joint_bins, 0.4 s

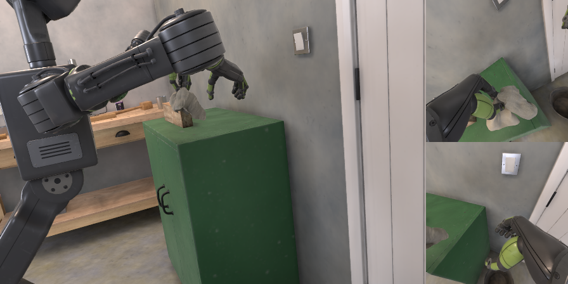R joints 106 41 -92 113 -106 53 -89, 488 -6 1073, -4 57 -82, 100 6 0, 65, tips 15 7 124, 21 86 126, 4 87 126, -13 86 121, -27 88 109. L joints 81 60 -49 125 70 -103 59, 433 251 1075, 1 -1 -100, -100 -7 -1, 1, tips 16 -35 125, 21 -51 126, 9 -51 127, -13 -47 121, -27 -49 109. Torso joints 378. Camera 111 -957 1172, 31 92 -23, 93 -35 -14

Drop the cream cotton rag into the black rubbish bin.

128 128 128 128 128 128 128 173 128 128 128 128 128 128 128 128 128 128 128 128 128 128 128 178 91 79 130 139 132 165 0 128 128 128 128 128 128 128 128 128 128 128 128 128 128 128 128
